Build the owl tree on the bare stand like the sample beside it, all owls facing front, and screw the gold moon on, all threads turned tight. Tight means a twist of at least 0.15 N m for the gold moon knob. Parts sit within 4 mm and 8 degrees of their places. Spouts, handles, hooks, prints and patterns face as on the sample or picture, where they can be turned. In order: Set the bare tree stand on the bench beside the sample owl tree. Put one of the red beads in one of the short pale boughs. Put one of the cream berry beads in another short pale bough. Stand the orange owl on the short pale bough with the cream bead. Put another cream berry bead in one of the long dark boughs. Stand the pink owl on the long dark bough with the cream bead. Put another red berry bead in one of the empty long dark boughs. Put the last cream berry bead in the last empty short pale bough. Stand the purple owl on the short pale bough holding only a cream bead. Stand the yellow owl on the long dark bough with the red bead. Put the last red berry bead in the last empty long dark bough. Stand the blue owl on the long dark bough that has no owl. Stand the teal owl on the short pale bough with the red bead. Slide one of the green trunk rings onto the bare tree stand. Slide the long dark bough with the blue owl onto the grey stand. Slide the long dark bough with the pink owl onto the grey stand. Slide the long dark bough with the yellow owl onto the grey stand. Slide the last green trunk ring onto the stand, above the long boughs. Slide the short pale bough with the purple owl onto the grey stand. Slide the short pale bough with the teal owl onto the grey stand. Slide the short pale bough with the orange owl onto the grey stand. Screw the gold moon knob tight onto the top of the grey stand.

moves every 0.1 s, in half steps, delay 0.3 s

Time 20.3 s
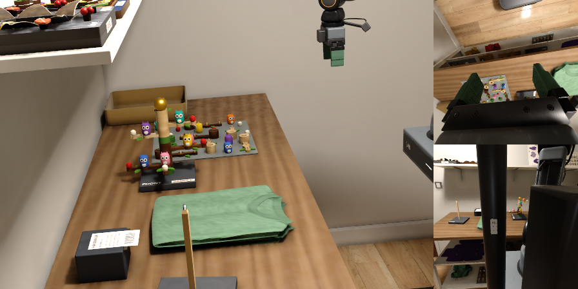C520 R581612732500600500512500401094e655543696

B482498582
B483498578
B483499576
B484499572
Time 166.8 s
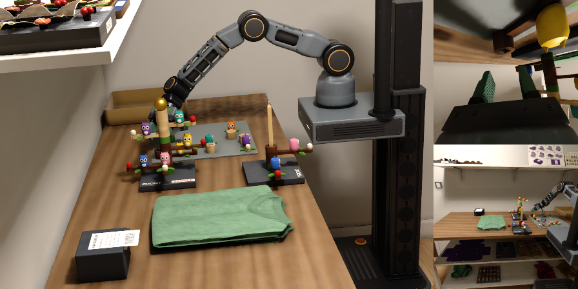C520 R435671749462566435587500450046e521588789

R500520500500500500500
R500508500
hold
hold
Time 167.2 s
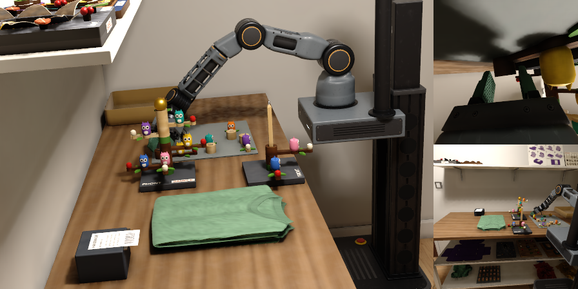C520 R435681748463566435587500451046e519594788

hold
hold
hold
R500464500
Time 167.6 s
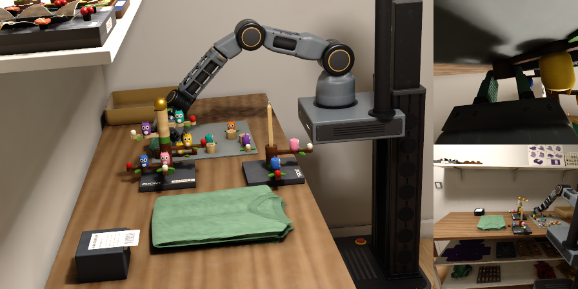C520 R435681748463566435587500450035e519594788

R500424500
R502396500
R502386500
R500378500
R504380499
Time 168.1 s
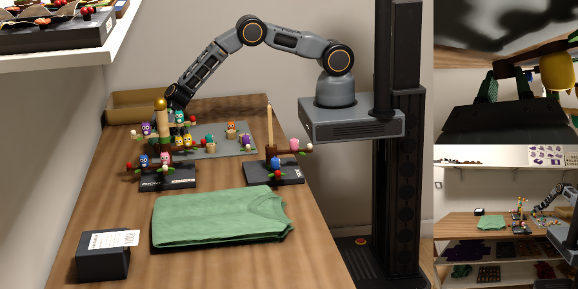C520 R435670748463566435587500450034e523585789

R516384499
R538392497500498500500
R570412495500488500500
R597438494500478500500
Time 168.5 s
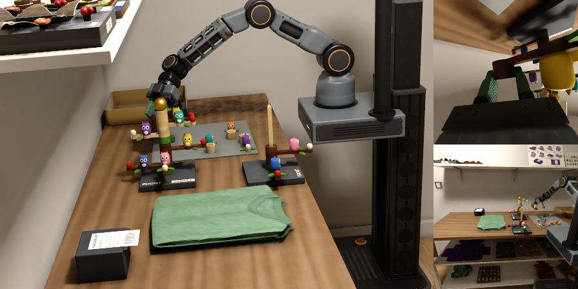C520 R436644748463566435587500450034e532572789

R612456492500466500500
R622466490500456498500
R626472491500450498500
R624474491500446500500
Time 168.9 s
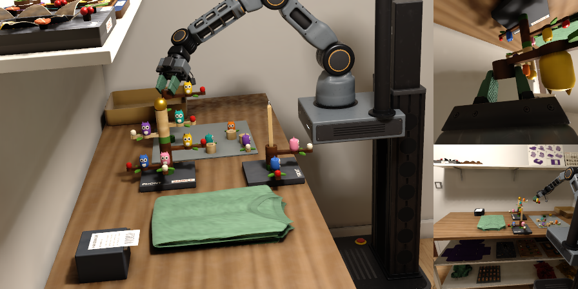C520 R452626747470566431592501460034e547557791

R625474485500440500500
R625478473500438498500
R615486452500436498500
R604494434500436498500
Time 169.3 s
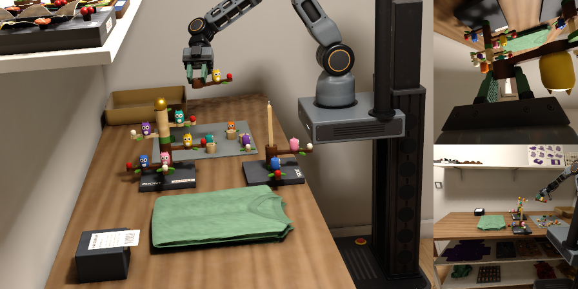C520 R480620745497566425600501496034e559550792

R588502417500436498500
R578506406498440500500
R571508402498444500500
R571508402500446498500
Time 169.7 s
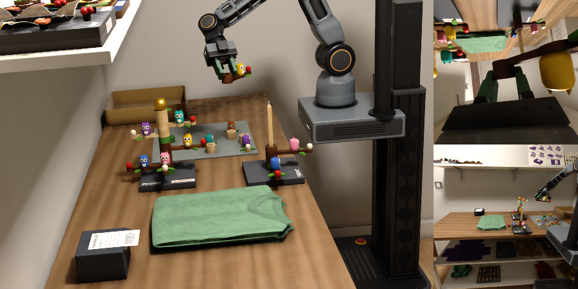C520 R504617734532566432591500542034e562549787

R569510402500452498500
R566510407498460500500
R553508425498470500500
R535506447498482500500
